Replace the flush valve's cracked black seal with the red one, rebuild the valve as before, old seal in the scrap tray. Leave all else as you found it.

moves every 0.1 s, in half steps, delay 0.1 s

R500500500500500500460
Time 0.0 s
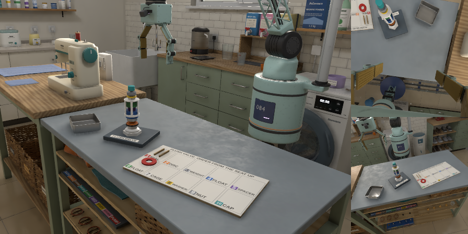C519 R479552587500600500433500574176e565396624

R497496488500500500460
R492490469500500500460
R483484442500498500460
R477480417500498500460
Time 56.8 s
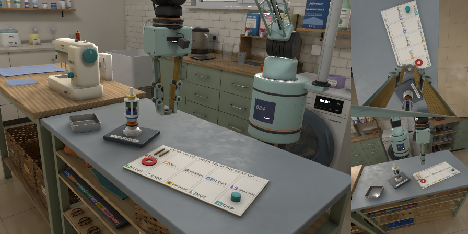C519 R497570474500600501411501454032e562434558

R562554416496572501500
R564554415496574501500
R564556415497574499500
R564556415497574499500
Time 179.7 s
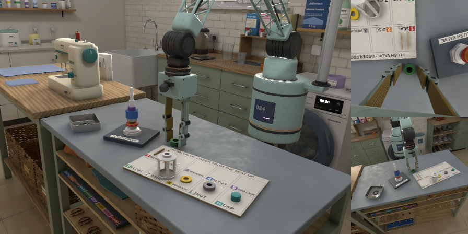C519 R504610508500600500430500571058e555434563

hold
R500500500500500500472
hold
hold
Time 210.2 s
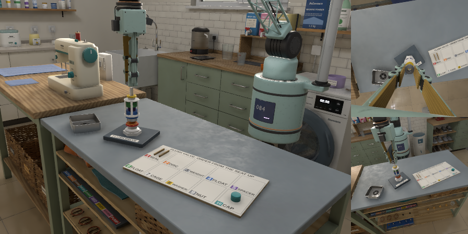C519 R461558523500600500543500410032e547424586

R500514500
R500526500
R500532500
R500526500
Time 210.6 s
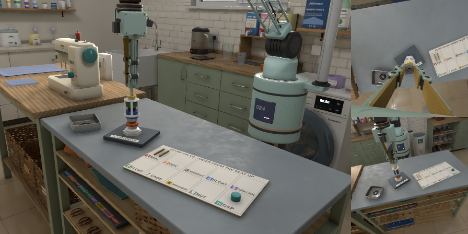C519 R461561522500600500543500410032e546425586

R500520500
R500516500
R500508500
hold
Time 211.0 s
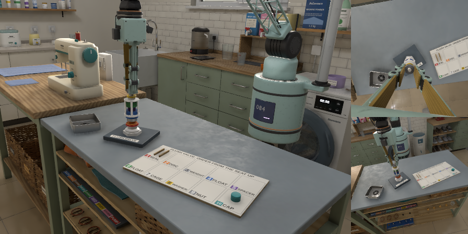C519 R461566522500600500543500410032e545426585

hold
R500502500500534500500
R500502500500568500500
R500502500500584500500
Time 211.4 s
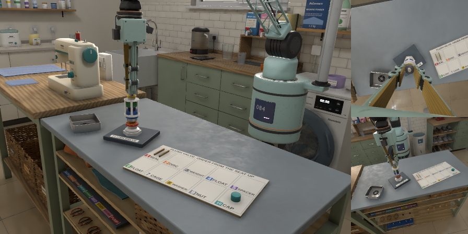C519 R461566522500600500535500406032e545426585

R500502500500584500500
R500502500500584500500
R500502500498584501500
R500502500500582500500
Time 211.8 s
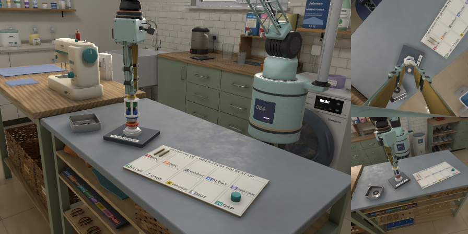C519 R461566522500600500476500403032e545426585

R500502500500582500500
R500502500498584501500
R500502500498584501500
R500502500500584500500
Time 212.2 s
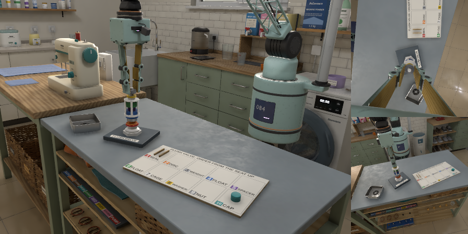C519 R461566522500600500425500434032e545426585

R500502500500584500500
R500502500498584501500
R500502500498584501500
R500502500500584500500
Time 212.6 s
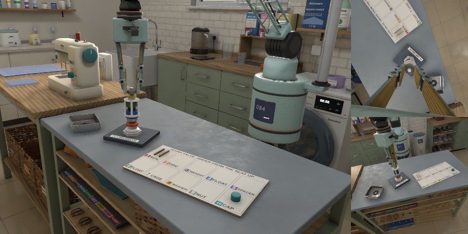C519 R461566522500600500401500488032e545426585

R500502500500582500500
R500502500500582500500
R500502500500584500500
R500502500500584500500
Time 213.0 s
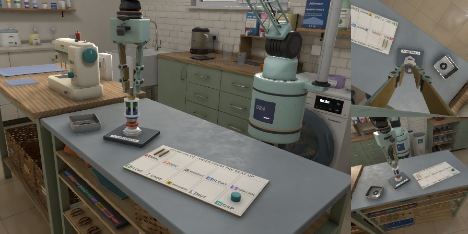C519 R461566522500600500411500546032e545426585

R500502500500584500500
R500502500500584500500
R500502500500584500500
R500502500500582500500
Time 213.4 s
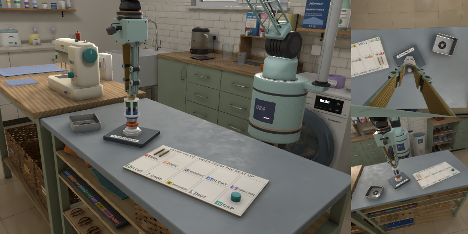C519 R461566522500600500454500589032e545426585

R500502500500582500500
R500502500500584500500
R500502500500584500500
R500502500500584500500
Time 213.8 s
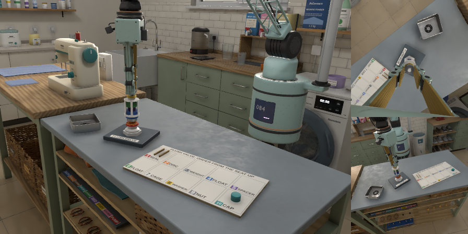C519 R461566522500600500512500599032e545426585

R500502500500584500500
R500502500500584500500
R500502500500584500500
R500502500500584500500
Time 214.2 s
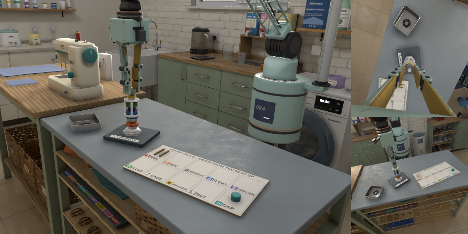C519 R461566522500600500566500575032e545426585

R500502500500582500500
R500502500500584500500
R500502500500584500500
R500502500500584500500
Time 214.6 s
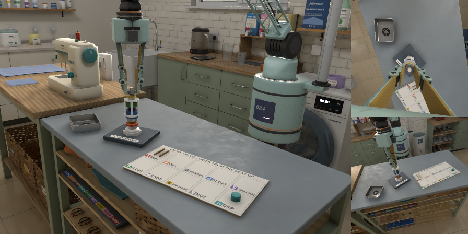C519 R461566522500600500597500525032e545426585

R500502500500584500500
R500502500500584500500
R500502500500584500500
R500502500500576500500
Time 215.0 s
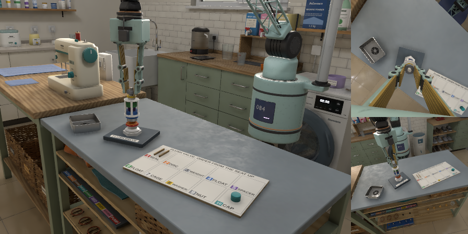C519 R461566522500600500594500465032e545426585

R500502500500550500500
hold
hold
hold
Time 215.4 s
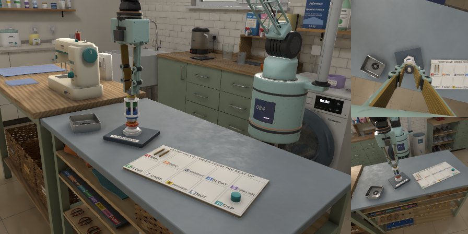C519 R461566522500600500574500433032e545426585

R500502500500500500513
hold
hold
hold
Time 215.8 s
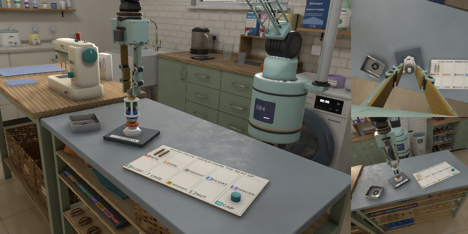C519 R461566522500600500574500433045e545427585

R500500500500490500500
R500498500500476500500
R500498500500454500500
R500498500500432500500
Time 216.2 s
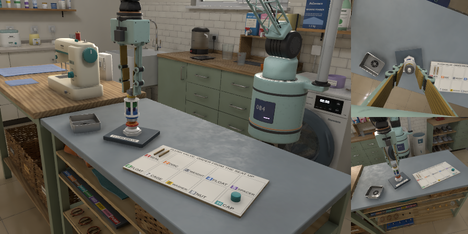C519 R461566522500600500581500442045e545427585

R500500500500420500500
R500500500500416500500
R500500500500416500500
R500500500500416500500
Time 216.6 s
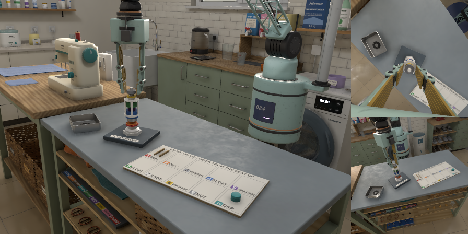C519 R461566522500600500600500495045e545426585

R500500500500416500500
R500500500500416500500
R500500500500414500500
R500500500500416500500
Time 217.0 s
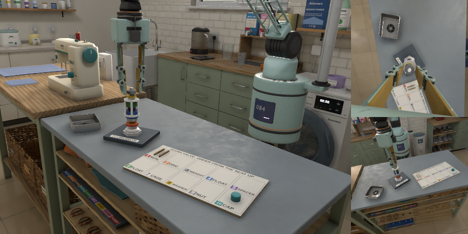C519 R461566522500600500585500553045e545426585

R500500500500416500500
R500500500500416500500
R500500500500416500500
R500500500500416500500
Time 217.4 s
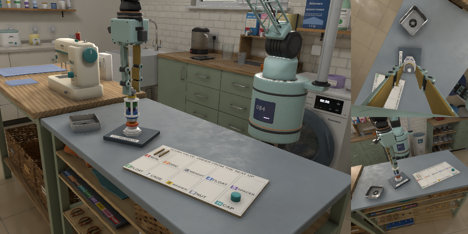C519 R461566522500600500539500592045e545426585

R500500500500416500500
R500500500500416500500
R500500500500414500500
R499500498500416500500
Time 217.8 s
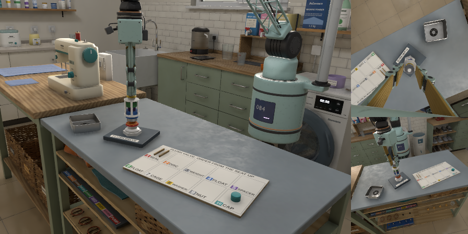C519 R461566522500600500479500598045e545426585

R499500498500416500500
R500500500500416500500
R501500502500416500500
R500500500501416502500
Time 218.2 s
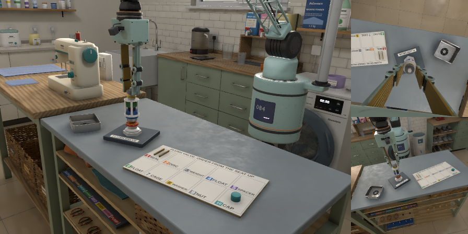C519 R461566522500600500427500568045e545426585

R500500500501416502500
R500500500500416500500
R500500500500416500500
R500500500500414500500
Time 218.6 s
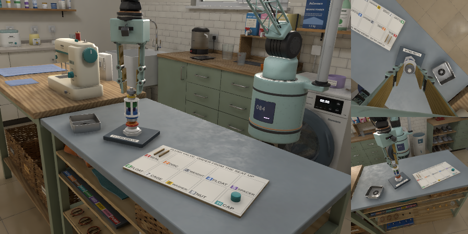C519 R461566522500600500401500514045e545426585

R500500500500416500500
R498500501500416500500
R500500500500416500500
R502500499500416500500
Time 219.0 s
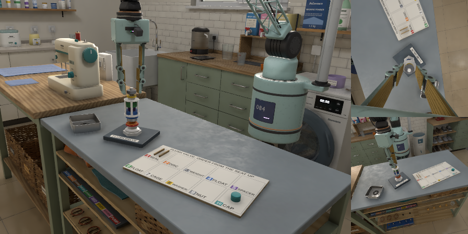C519 R461566522500600500411500455045e545426585

R500500500500416500500
R500500500500416500500
R500500500500416500500
R500500500500416500500
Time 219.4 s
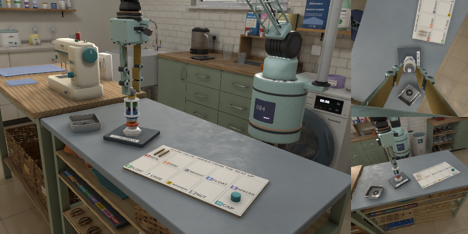C519 R461566522500600500453500412045e545426585

R500500500500416500500
R500500500500430500500
R500500500500462500500
hold
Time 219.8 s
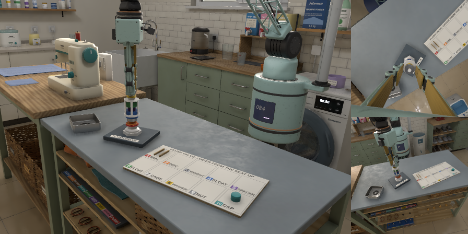C519 R461566522500600500505500400045e545426585

hold
R500500500500502500460
R500500500500502500460
R500500500500500500460
hold
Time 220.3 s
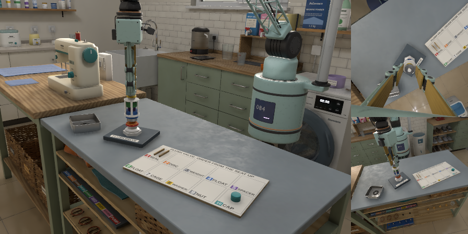C519 R461566522500600500505500400045e545427585

R500500500500500500463
hold
R500500500500516500500
R500500500500548500500
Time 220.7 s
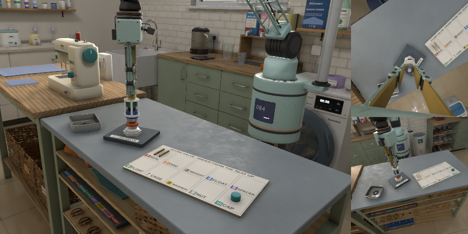C519 R461566522500600500506500400032e545427585

R500500500500572500500
R500500500500582500500
R500500500500584500500
R500500500500584500500
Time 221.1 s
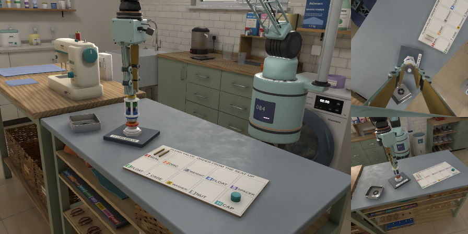C519 R461566522500600500463500407032e545426585

R500500500500584500500
R500500500500584500500
R500500500500584500500
R500500500500584500500
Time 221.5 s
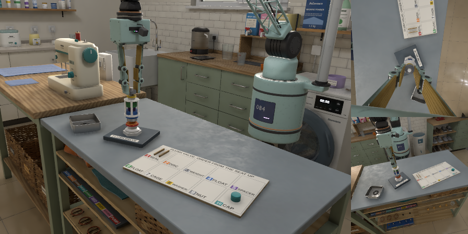C519 R461566522500600500416500445032e545426585

R500500500500584500500
R500500500500584500500
R500500500500582500500
R500500500500584500500
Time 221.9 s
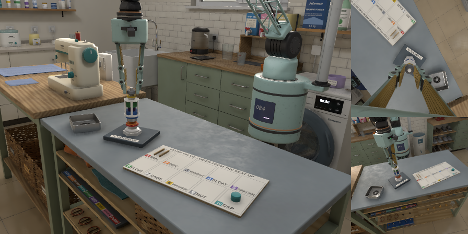C519 R461566522500600500400500502032e545426585

R500500500500584500500
R500500500500584500500
R500500500500584500500
R500500500500584500500
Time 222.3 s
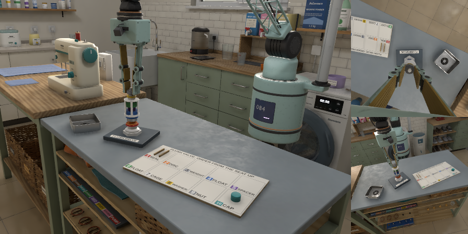C519 R461566522500600500419500559032e545426585

R500500500500584500500
R500500500500584500500
R500500500500584500500
R500500500500582500500
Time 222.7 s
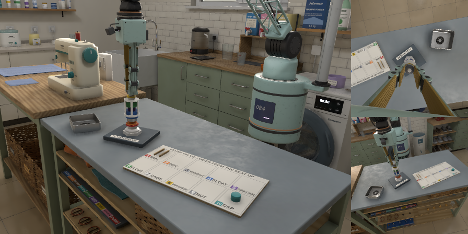C519 R461566522500600500467500594032e545426585

R500500500500582500500
R500500500500584500500
R500500500500584500500
R500500500500584500500
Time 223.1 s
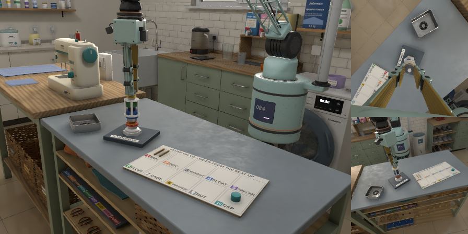C519 R461566522500600500526500597032e545426585

R500500500500584500500
R500500500500584500500
R500500500500584500500
R500500500500584500500
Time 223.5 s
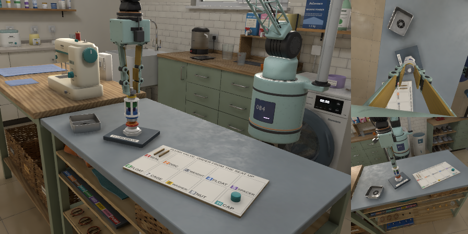C519 R461566522500600500576500564032e545427585

R500500500500584500500
R500500500500584500500
R500500500500584500500
R500500500500582500500
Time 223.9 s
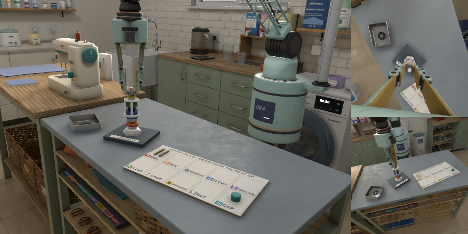C519 R461566522500600500600500509032e545427585

R500500500500582500500
R500500500500584500500
R500500500500580500500
R500500500500550500500
